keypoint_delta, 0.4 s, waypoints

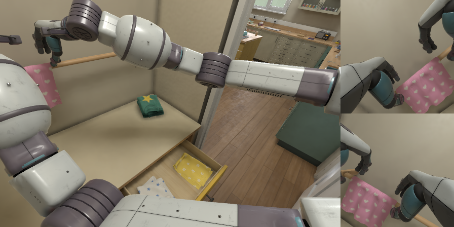R -411 261 608, -41 90 15, -72 -42 56, 44, tips 21 26 153, 30 90 154, 6 91 154. L -533 258 471, -37 91 21, 61 40 -68, 44, tips 21 -26 153, 30 -90 155, 6 -90 154. Base. Camera 1526, 7 61 79, 99 -12 0

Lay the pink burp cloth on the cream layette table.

R480505512495499502502502497t500500500i500500500 L478506512501502497496498503t500500500i500500500m500500500 B500500500
